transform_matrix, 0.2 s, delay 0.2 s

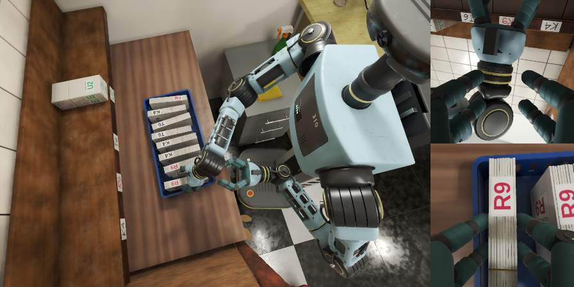R 495 141 77, 47 12 -87, 25 -97 0, 23, tips 19 -19 131, 19 20 132, -19 20 131, -19 -19 131. L 354 131 186, 97 5 24, -4 100 -4, 38, tips 19 28 131, 19 -27 131, -19 -27 131, -19 27 131. Base. Camera 374 262 857, 1 -34 -94, -100 -1 0
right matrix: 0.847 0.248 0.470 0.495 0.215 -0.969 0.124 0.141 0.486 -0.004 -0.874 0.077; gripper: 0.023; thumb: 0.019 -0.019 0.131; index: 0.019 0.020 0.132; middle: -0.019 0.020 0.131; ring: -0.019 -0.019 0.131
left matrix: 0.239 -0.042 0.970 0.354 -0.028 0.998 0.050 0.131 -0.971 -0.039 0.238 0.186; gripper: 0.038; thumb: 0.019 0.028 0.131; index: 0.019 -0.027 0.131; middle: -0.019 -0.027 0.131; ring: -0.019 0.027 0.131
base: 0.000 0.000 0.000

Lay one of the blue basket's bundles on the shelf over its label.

right matrix: 0.848 0.248 0.469 0.496 0.215 -0.969 0.123 0.141 0.485 -0.003 -0.875 0.080; gripper: 0.006; thumb: 0.019 0.004 0.120; index: 0.019 -0.016 0.111; middle: -0.019 -0.015 0.111; ring: -0.019 0.016 0.112
left matrix: 0.250 -0.037 0.968 0.355 -0.017 0.999 0.043 0.125 -0.968 -0.028 0.249 0.187; thumb: 0.019 0.027 0.130
